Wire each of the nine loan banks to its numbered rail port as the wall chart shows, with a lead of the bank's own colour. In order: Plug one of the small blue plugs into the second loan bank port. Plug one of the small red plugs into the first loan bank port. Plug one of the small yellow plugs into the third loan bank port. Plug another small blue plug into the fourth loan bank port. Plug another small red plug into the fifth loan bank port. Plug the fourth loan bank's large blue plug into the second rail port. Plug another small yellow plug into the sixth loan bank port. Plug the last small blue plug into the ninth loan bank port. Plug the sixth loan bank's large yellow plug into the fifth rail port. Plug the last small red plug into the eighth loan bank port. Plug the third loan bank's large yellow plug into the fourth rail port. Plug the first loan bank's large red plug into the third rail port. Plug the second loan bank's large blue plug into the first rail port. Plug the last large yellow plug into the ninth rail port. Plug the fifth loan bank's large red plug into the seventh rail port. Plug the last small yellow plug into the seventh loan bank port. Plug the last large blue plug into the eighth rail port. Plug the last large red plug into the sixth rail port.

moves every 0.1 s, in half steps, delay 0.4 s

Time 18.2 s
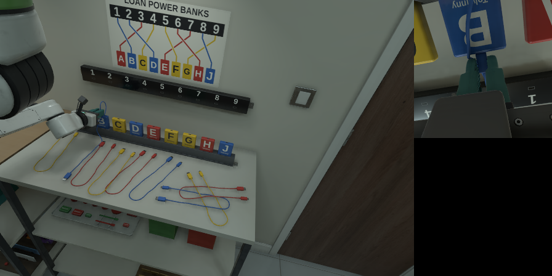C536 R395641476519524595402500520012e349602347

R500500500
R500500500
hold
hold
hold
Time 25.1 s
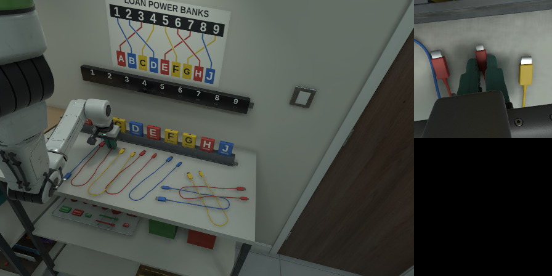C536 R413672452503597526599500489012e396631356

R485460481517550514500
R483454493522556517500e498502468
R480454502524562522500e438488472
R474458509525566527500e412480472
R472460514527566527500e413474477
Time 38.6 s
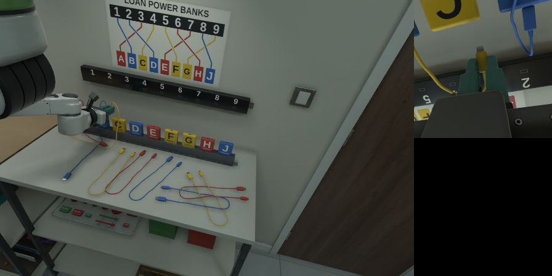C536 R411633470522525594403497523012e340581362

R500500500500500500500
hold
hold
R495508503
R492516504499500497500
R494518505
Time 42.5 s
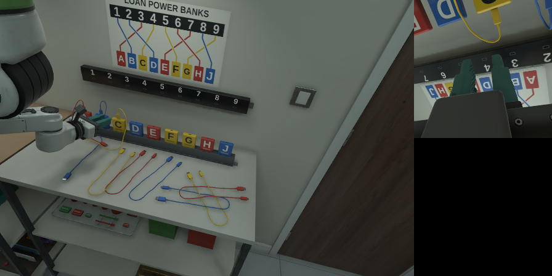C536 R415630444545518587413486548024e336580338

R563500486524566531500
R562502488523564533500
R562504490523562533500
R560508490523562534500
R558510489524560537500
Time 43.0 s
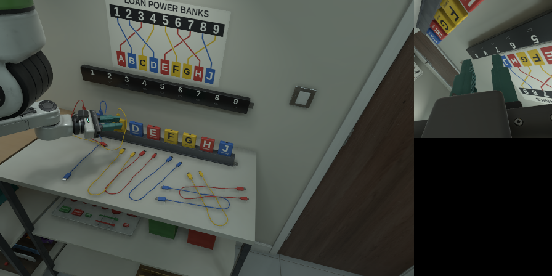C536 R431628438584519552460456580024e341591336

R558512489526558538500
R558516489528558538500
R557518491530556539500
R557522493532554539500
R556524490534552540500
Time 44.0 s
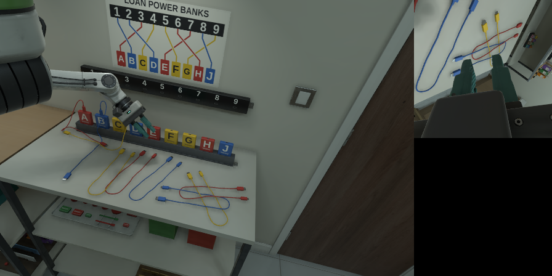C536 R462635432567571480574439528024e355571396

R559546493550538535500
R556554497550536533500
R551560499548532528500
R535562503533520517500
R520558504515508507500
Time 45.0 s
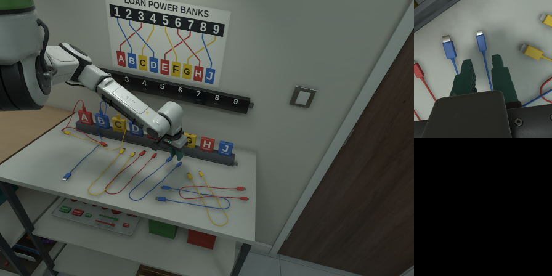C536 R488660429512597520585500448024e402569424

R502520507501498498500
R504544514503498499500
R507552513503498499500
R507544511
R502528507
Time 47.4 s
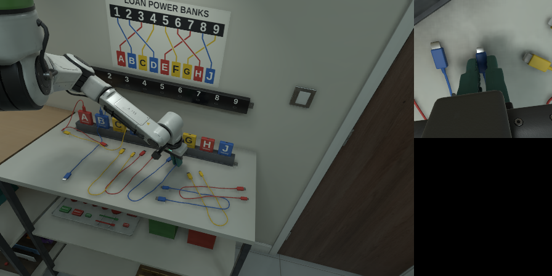C536 R489666428515597520587497450012e403576422

R465458516451462457500
R463464518453460456500e412538432
R462468520456458455500
R462472520458454455500
R462476520461452456500
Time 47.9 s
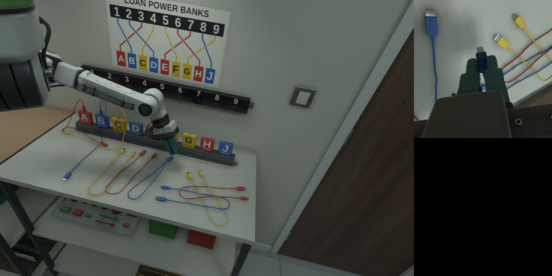C536 R484651428544588484588454487012e382570417

R462478520463450457500
R462478520465448458500
R460480519467448458500
R462480520469446459500
R462480520470444461500
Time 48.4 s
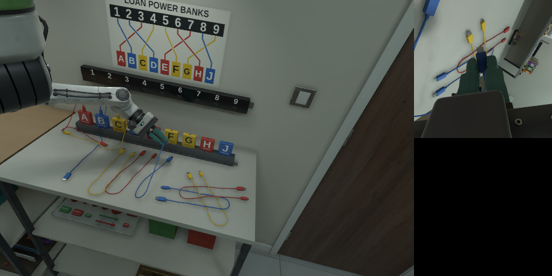C536 R474643433582554482557429542012e362584396

R462480520472442464500
R461480523473440466500
R461480525472438468500
R460482527472438470500
R459482529472436470500
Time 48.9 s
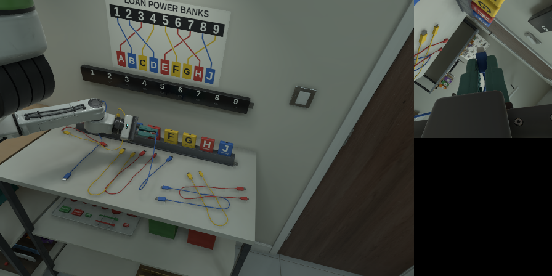C536 R464638439596520517499436577012e355601368

R458482535473436473500
R456484539472434476500e483464541
R458490546469434478500e503484545
R462494553469434480500e521508546
R466502563468436482500e538526552
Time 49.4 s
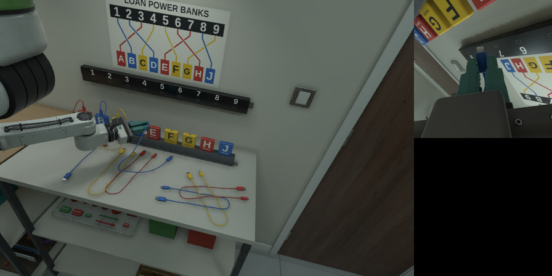C536 R454633446576506565441466573012e350601353

R469510564469442486500e549536551
R464518554480462491500
R461522538490482497500
R472514521
R489504507
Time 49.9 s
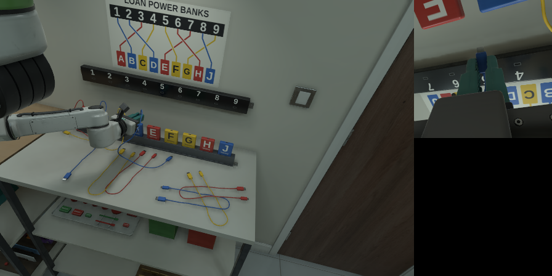C536 R444632460530520593405496531012e352599365

hold
hold
hold
hold
hold
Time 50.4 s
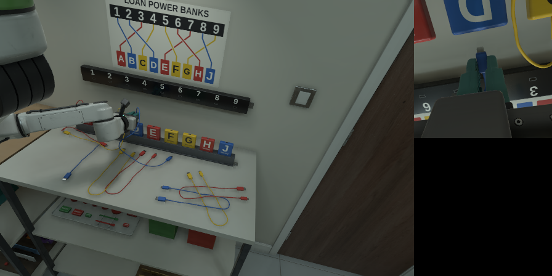C536 R438635467518526595402500519012e356601369

hold
hold
hold
hold
hold
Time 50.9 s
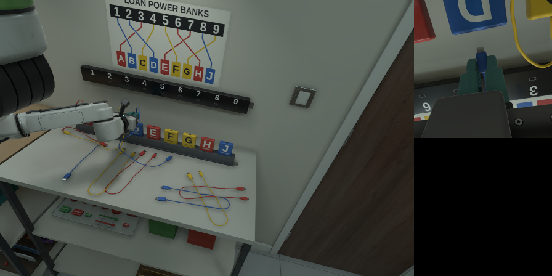C536 R438635467519526595402500519012e356601369

hold
hold
hold
hold
hold
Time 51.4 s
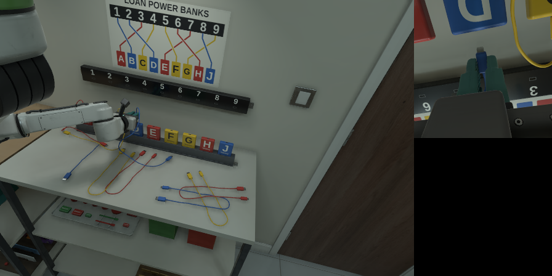C536 R438635467519526595402500519012e356601369

hold
hold
hold
hold
hold
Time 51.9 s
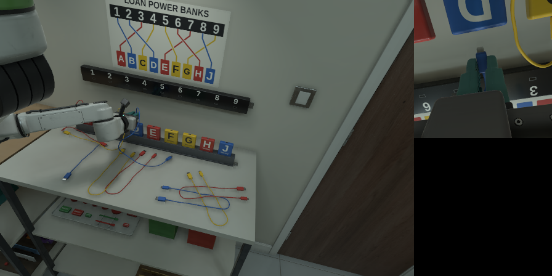C536 R438635467519526595402500519012e356601369

hold
hold
hold
hold
hold
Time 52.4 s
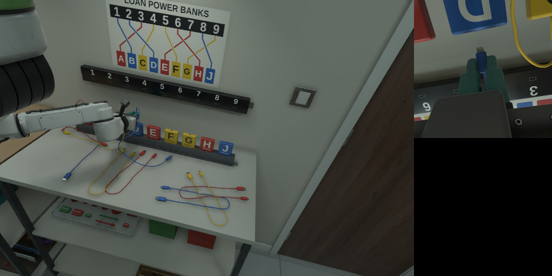C536 R438635467519526595402500519012e356601369

hold
R498512499
R494522500499498497500
R496522501
R498516499
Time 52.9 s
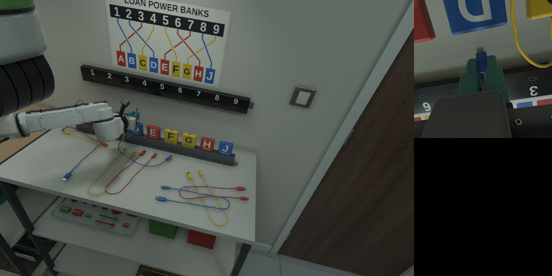C536 R438635467519526595402500519012e356601369

R500512500
R500510500
R500514500
R500518500
R500522500
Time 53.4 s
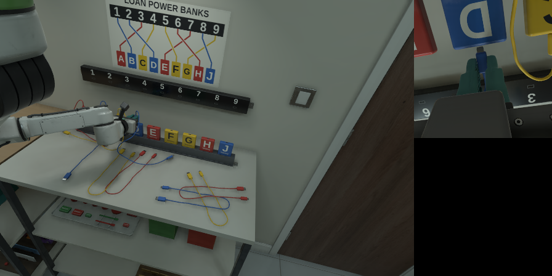C536 R437640467518526595402501519012e357603367

R500520500
R501518498
hold
hold
hold
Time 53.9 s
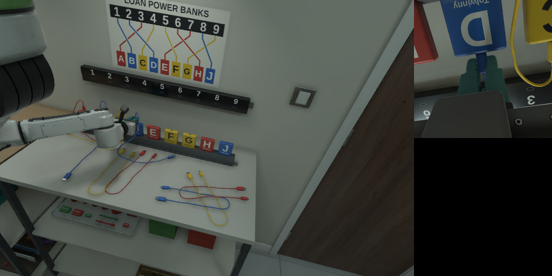C536 R437642467518524595402501518012e358604366

R502508501
R502500501495500503512
hold
hold
hold
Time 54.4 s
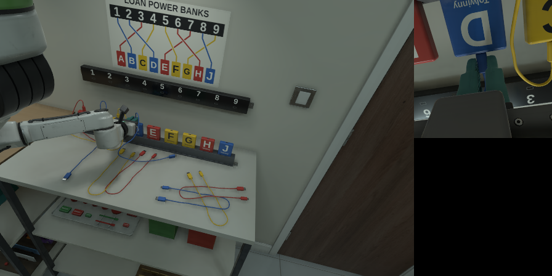C536 R437642467518524595402501518012e358605365

hold
R500498500
hold
hold
hold
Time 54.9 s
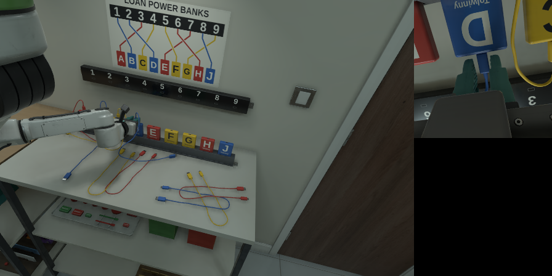C536 R437642467518526595402500518024e357604367

R496492473
R490484444e478494457
R486472418499500497500e467488437
R485466409494500492500e461478431
R487470422479500472500e459466449
R490478444464498453500
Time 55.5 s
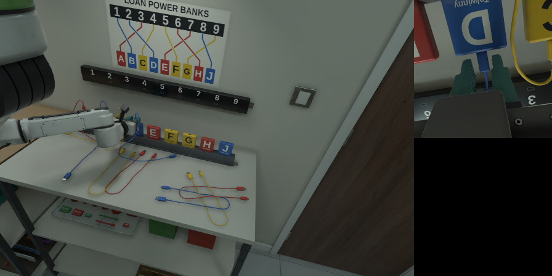C536 R437641465518526595402500519024e356603366

R498486460457492444500
R507490464453488443500
R517500472452482445500
R522506478451478449500
R526512485451474451500e516518516
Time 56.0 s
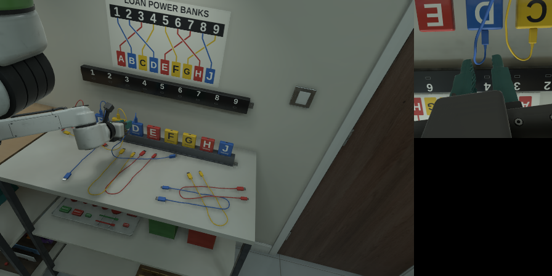C536 R433634446523535591404521516024e346596352

R526514489451470455500e527532515
R527516494450464459500e537546516
R527516496451460462500e546554519
R526518498453456464500e555560517
R523518499453452468500e564564518
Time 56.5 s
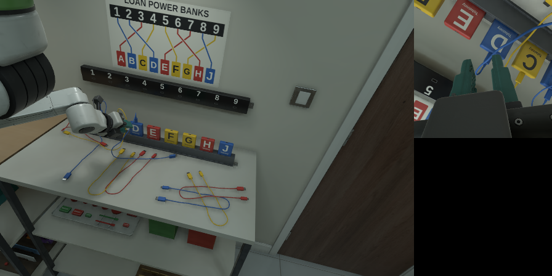C536 R437634439531559574425563481024e345594355

R525518500457448472500
R525518500460446475500
R523518501461442477500
R523518501462440480500
R525518500466438481500
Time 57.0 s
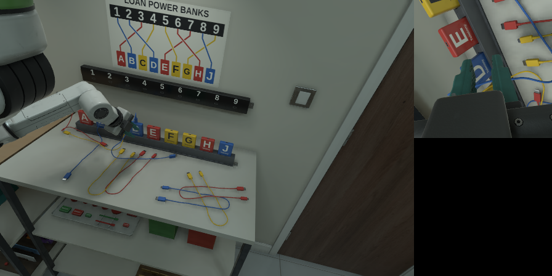C536 R443639438531578554466562430024e358608359

R525520502469436484500
R523522501471432485500
R523524501473432485500
R522526503476432488500
R522530503480430490500
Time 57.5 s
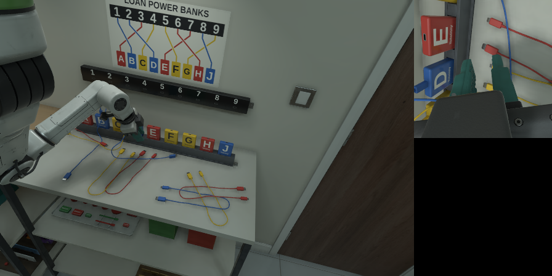C536 R450644438523589538521534408024e379622363

R522532503482430490500
R520538504484434491500
R515548507492458493500
R510550507499482497500
R505532506
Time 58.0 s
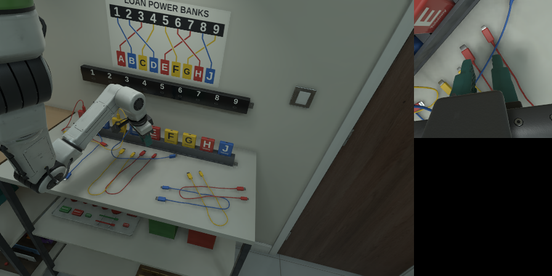C536 R456651438514595527575508434024e398629365

R501512503500500500500
R500500500
hold
hold
R503522505
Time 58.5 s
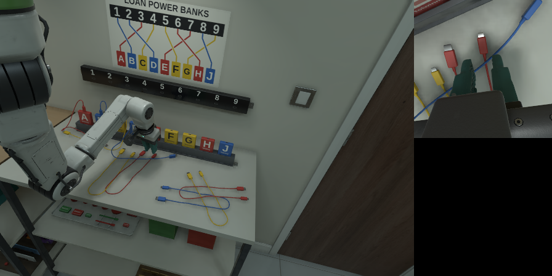C536 R460662439510597524592500462024e406632362

R507544513
R507552513
R505544512
R505526506
hold
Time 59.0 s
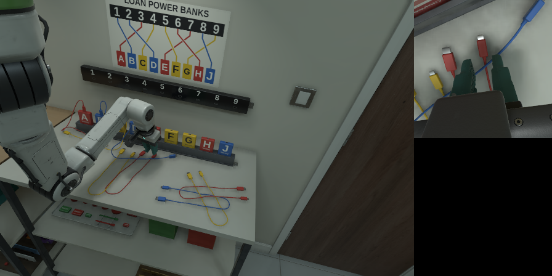C536 R460665440510597523592500461024e407632361

R500502500
R500502500500500500476
hold
hold
hold
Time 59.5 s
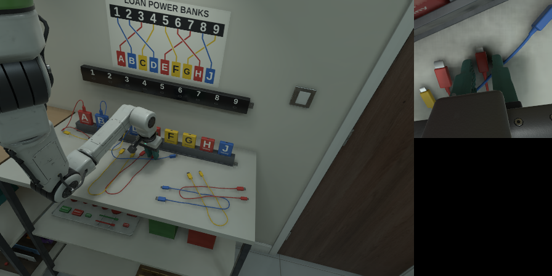C536 R461672442510597524592500461024e408632361

hold
hold
hold
hold
R495484482e505506478
R491466463503502503500e516512457
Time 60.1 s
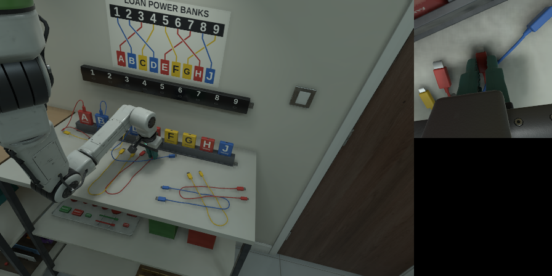C536 R461672442510597523592500461012e408632361

R489454463512520514500e509510457
R487452475520542529500e474500483
R486454485525552539500e438486516
R487456494526556544500e426476535
R491456501524556543500
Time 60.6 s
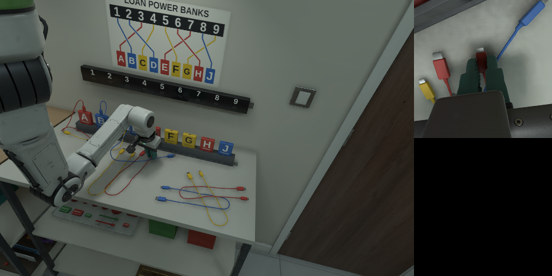C536 R460669438510596525592501461012e410634356

R496456507524556543500
R498456512524554543500
R500456515523554545500
R503458516523552547500
R507460519522552549500
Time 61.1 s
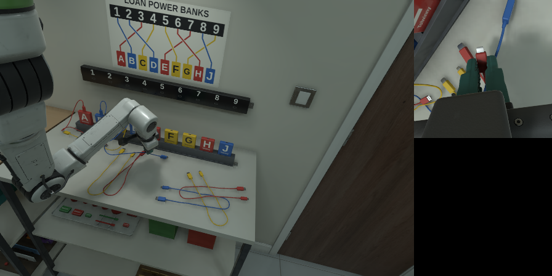C536 R457657435494589545560539430012e396630360

R510460520522552549500
R512458521522550549500
R516460522522550551500e485442569
R517462524521548553500
R517464526521548553500
